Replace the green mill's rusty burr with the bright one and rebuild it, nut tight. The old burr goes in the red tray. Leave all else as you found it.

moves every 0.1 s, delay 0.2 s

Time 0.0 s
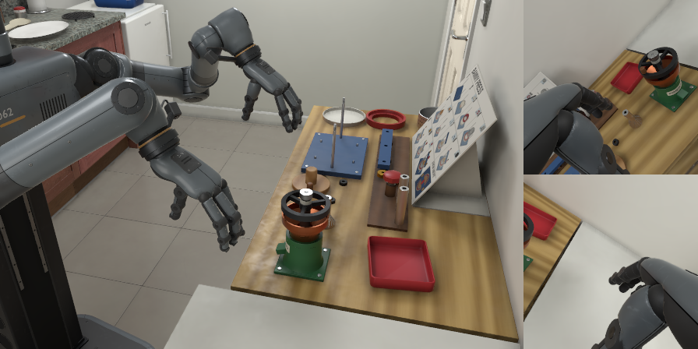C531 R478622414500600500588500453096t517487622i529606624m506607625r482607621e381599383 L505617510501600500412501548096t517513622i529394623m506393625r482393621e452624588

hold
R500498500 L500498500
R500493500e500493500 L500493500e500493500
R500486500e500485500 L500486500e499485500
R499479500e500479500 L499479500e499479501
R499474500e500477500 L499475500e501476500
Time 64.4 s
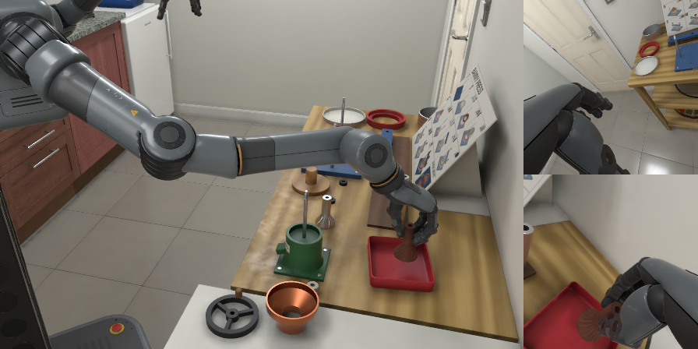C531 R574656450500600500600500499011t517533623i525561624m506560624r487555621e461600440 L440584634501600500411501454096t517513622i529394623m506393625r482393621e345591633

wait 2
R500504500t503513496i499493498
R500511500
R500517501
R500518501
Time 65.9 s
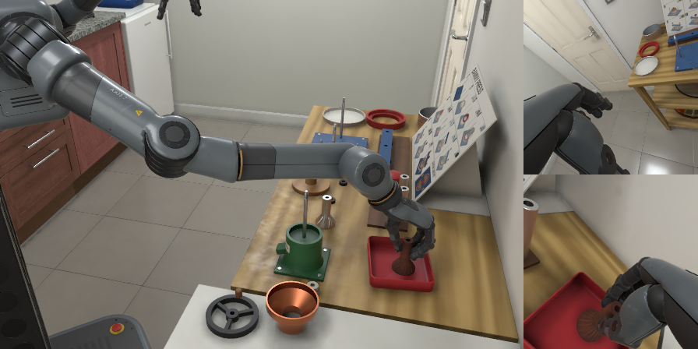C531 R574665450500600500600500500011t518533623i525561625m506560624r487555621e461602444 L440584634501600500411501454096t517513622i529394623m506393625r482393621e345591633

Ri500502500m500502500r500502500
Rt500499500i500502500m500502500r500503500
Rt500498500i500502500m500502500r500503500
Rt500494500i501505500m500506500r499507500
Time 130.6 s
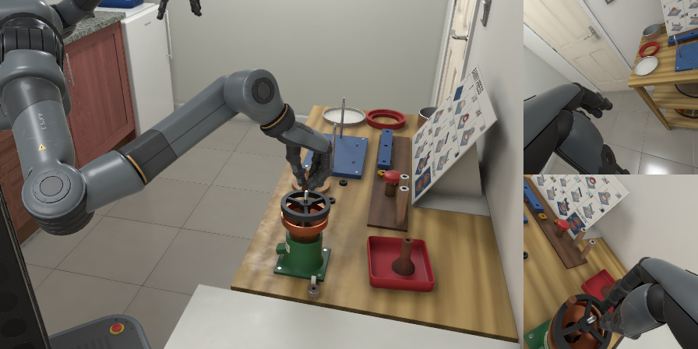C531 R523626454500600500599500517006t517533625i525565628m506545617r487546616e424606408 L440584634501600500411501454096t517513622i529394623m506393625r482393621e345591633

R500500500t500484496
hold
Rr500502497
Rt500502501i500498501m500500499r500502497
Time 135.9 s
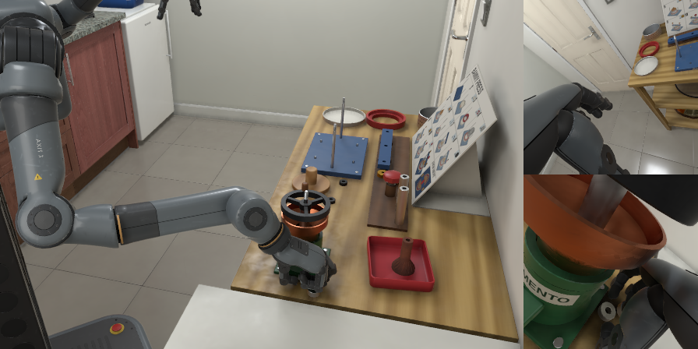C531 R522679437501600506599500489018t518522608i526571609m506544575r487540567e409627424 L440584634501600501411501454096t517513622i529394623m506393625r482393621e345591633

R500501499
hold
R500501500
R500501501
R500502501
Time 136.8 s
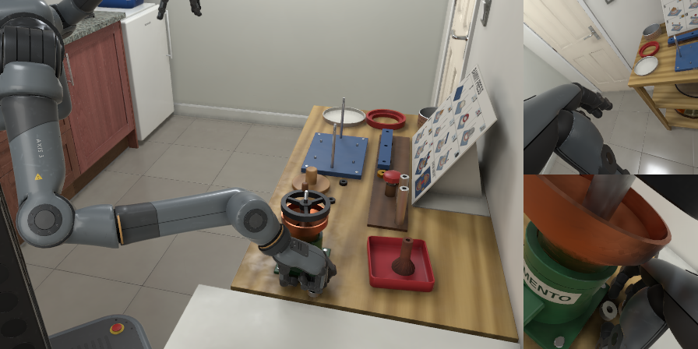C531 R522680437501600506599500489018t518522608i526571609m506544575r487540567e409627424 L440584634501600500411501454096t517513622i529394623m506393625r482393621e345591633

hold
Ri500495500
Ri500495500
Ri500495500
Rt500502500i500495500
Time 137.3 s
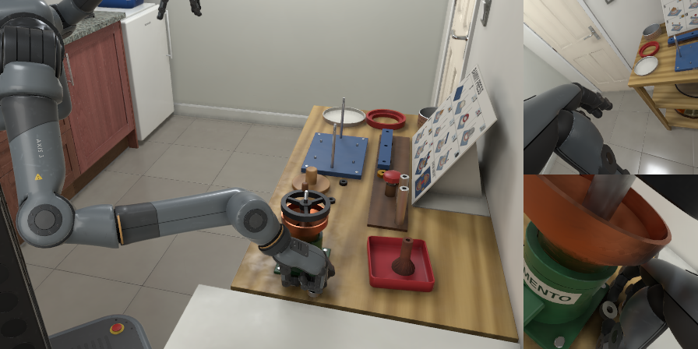C531 R522680437501600506599500489011t518527608i526565609m506544575r487540567e409627424 L440584634501600500411501454096t517513622i529394623m506393625r482393621e345591633

Rt499500500i500500501
R500501500t500501499i500499499m500500499r500500499
Rt501503498i500497498m500500497r500500497
hold
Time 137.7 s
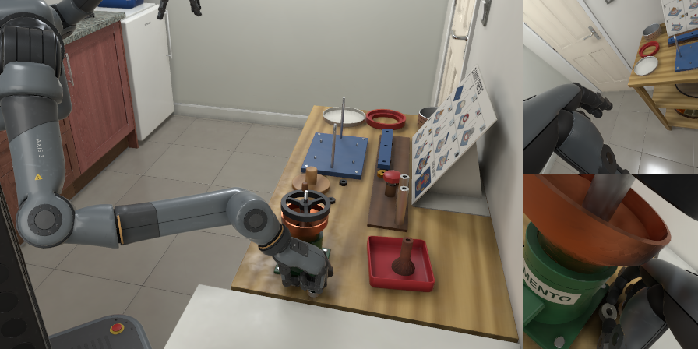C531 R522680437501600506599500489009t517527608i525562609m506544575r487540567e409627424 L440584634501600500411501454096t517513622i529394623m506393625r482393621e345591633

R500501500t501504499i500495499m500500497r500500497
Rm500500497r500500497
Rm500500497r500500497
R500502500i500496498m500500497r500500497
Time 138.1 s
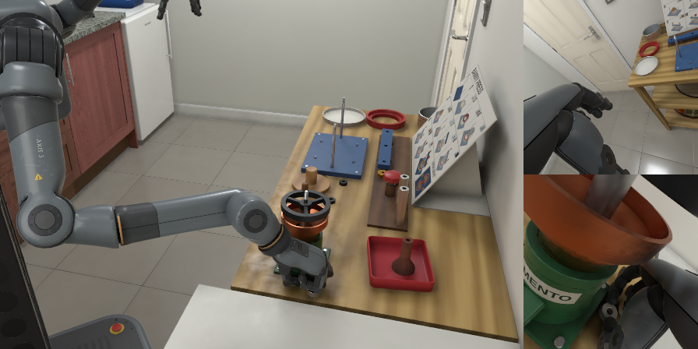C531 R522680437501600506599500489007t518529607i525561609m506544571r487540563e409627424 L440584634501600500411501454096t517513622i529394623m506393625r482393621e345591633

Rm500500497r500500497
hold
Rm500500497r500501498
hold
R499501499
Rm500501498r500501499
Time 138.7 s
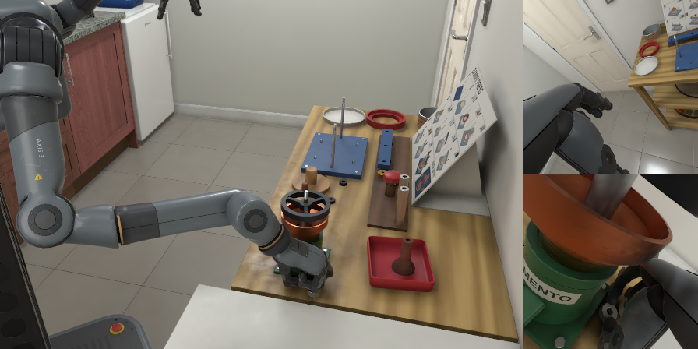C531 R522680437501600506599500489007t517529607i525561608m506544566r487541558e409627424 L440584634501600500411501454096t517513622i529394623m506393625r482393621e345591633

R500502500
R500502500
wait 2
R500498500
R500495500
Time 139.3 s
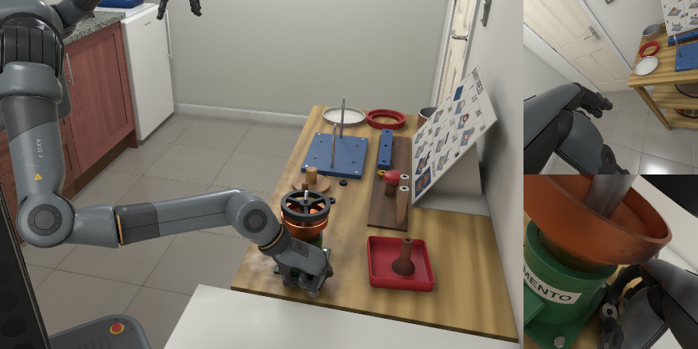C531 R522680437501600506599500489008t517529607i525561608m506545563r487542557e409627424 L440584634501600500411501454096t517513622i529394623m506393625r482393621e345591633

R500490499500498500500
R499485497499496500500
R498479495499494500500
R498473495500492500500
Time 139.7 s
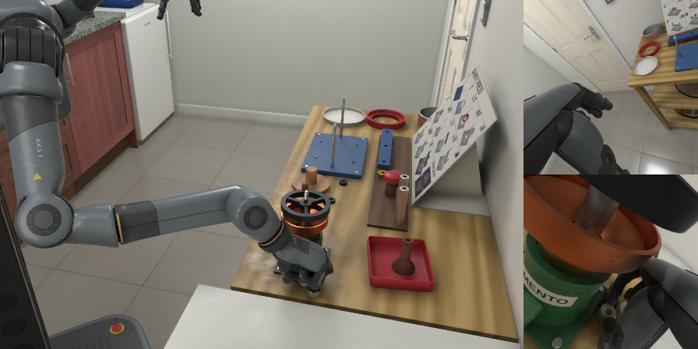C531 R522677437501600505600500491008t518529607i525561609m506545563r487542557e409626423 L440584634501600500411501454096t517513622i529394623m506393625r482393621e345591633

R499467497500492501500
R499462498500494501500
R500458500500494500500
R500456501500494500500
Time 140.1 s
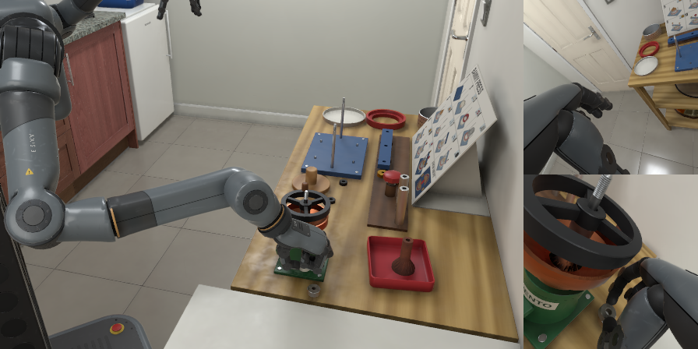C531 R521665435500600505600500502008t518529607i525561609m506545563r487542557e409621417 L440584634501600500411501454096t517513622i529394623m506393625r482393621e345591633

R499455501500494500500
R499455501500494501500
R500457503500494501500
R501459508500494500500
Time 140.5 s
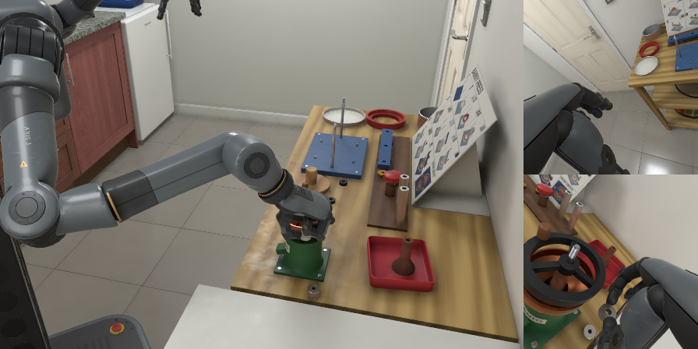C531 R521646435500600505599500510008t518529607i525561609m506545563r487542557e411615411 L440584634501600500411501454096t517513622i529394623m506393625r482393621e345591633

R502470518
R503482527
R504492533
R504499534
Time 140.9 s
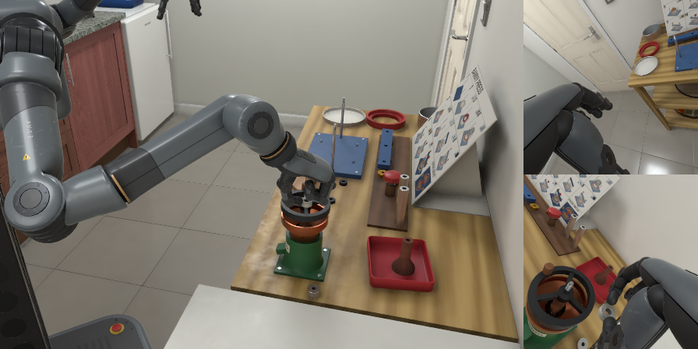C531 R522631440499600505599500517008t518529607i525561609m506545563r487542557e416610409 L440584634501600501411501454096t517513622i529394623m506393625r482393621e345591633

R503501527
R502501517501499500500
R501500508
hold
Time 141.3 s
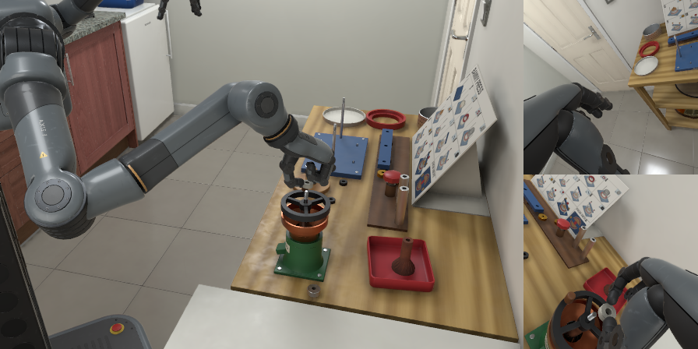C531 R524630453499600505599500517008t518529607i525561609m506545563r487542557e422611411 L440584635501600500411501454096t517513622i529394623m506393625r482393621e345591633

R500500500
hold
R500501500
R500504500502500498500
R499507500504500497500
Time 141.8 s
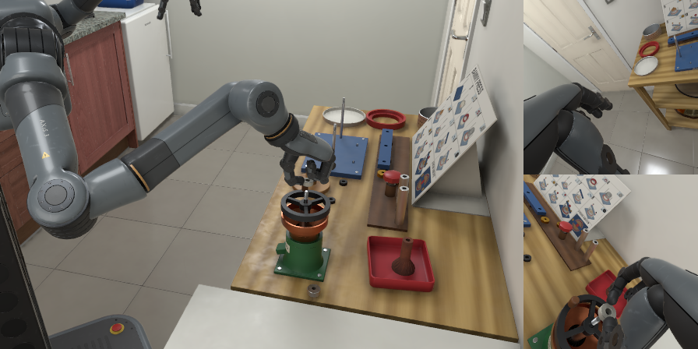C531 R524630454499600506598500518008t518529607i525561609m506545563r487542557e423611412 L440584634501600500411501454096t517513622i529394623m506393625r482393621e345591633

R498508500504500496500
R498508500504500496500
R499505500503500497500
hold
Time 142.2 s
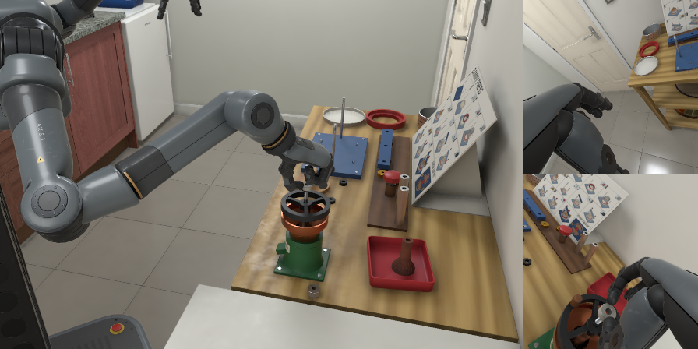C531 R524633455504599510598495517008t518529607i525561609m506545563r487542557e420613412 L440584634501600500411501454096t517513622i529394623m506393625r482393621e345591633

hold
hold
R501501500
R501502500
R500503500
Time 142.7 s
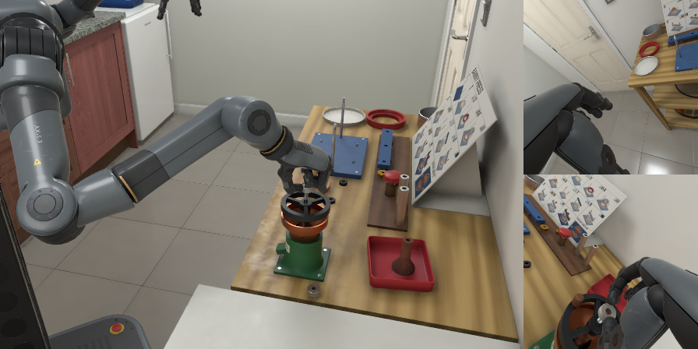C531 R524634455505599512598492517008t518529607i525561609m506545563r487542557e418615413 L440584634501600500411501454096t517513622i529394623m506393625r482393621e345591633

R500503500
R500503500
hold
hold
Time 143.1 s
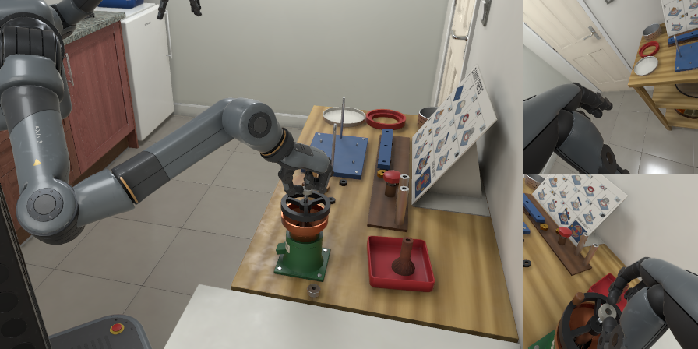C531 R524635455505599512598492517008t518529607i525561609m506545563r487542557e417615413 L440584634501600500411501454096t517513622i529394623m506393625r482393621e345591633

hold
R500505500
R500509500
R500511500
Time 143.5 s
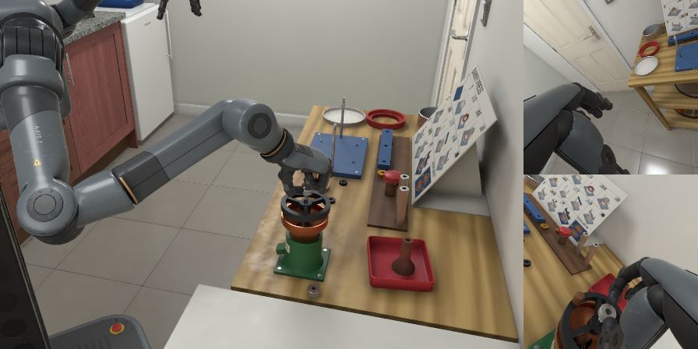C531 R524635455506599512598492517008t518529607i525561609m506545563r487542557e417615413 L440584634501600500411501454096t517513622i529394623m506393625r482393621e345591633

R500509500
R500507500
R500506500
hold
